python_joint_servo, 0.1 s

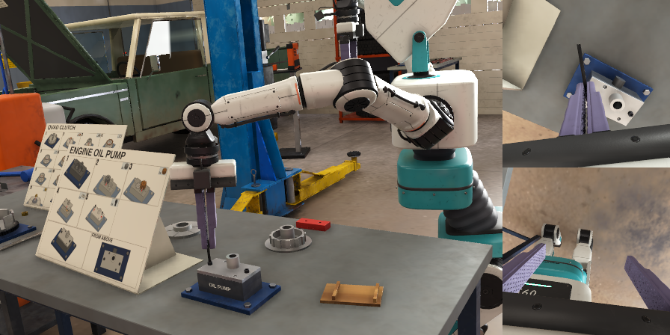R joints 157 31 -105 98 150 -104 68, 279 -122 342, 0 0 -100, 0 -100 0, 128. L joints -40 125 18 60 -56 80 95, 473 598 96, 3 5 -100, -94 -33 -4, 4. Torso joints 283. Base. Camera 21 1529 493, 34 -91 -24, -94 -32 -10
right.servo_j([2.748, 0.536, -1.824, 1.715, 2.613, -1.815, 1.180])
right.gripper.move(0.128)
left.servo_j([-0.699, 2.179, 0.315, 1.046, -0.976, 1.390, 1.651])
left.gripper.move(0.004)
torso.move(0.283)
base.move(0.000, 0.000, 0.000)

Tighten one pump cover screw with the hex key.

right.servo_j([2.748, 0.535, -1.824, 1.715, 2.613, -1.815, 1.180])
left.servo_j([-0.667, 2.146, 0.324, 1.082, -1.010, 1.392, 1.432])
left.gripper.move(0.000)
